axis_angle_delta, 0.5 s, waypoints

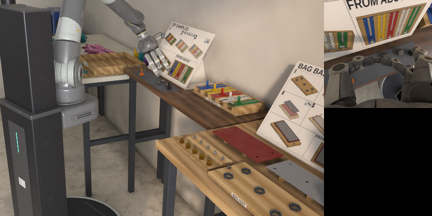R 649 18 918, 29 -41 -86, -67 -73 12, 17, tips 0 -23 158, 30 98 175, 0 17 160, -30 99 174. Camera -727 -1152 1406, 72 59 -37, 65 -76 5

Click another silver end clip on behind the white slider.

position: -3.4 -13.4 0.6; rotation: 0.04 0.08 1.00 5.3; gripper: 0.2; thumb: 0.0 0.6 -0.3; index: 0.0 -0.4 0.2; middle: 0.0 -1.0 -0.5; ring: 0.0 -0.4 0.1
